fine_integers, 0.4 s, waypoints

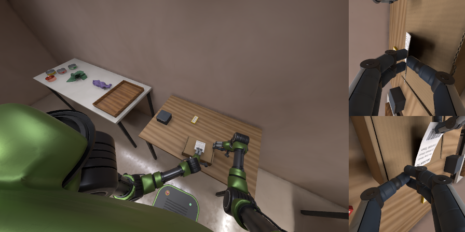R 542 -128 138, 0 67 -75, 0 75 67, 0, tips 0 -4 144, 12 4 146, -12 5 146. L 469 -24 132, 89 -8 -45, -46 0 -89, 0, tips 0 6 145, 12 -6 147, -12 -6 146. Base. Camera 102 28 1007, 55 23 -80, 39 -92 0
54168,-12767,13837,48,29330,11207,0,0,-389,14414,1152,399,14634,-1151,457,14620,46941,-2413,13175,-15322,16001,-10211,0,0,637,14477,1151,-630,14672,-1152,-590,14644,0,0,0

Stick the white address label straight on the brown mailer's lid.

54178,-12759,13832,49,29335,11200,0,0,-401,14333,1152,351,14561,-1151,396,14602,45618,-2311,11077,-15329,16018,-10217,0,0,-381,14040,1152,386,14265,-1151,386,14165,-3,2,1
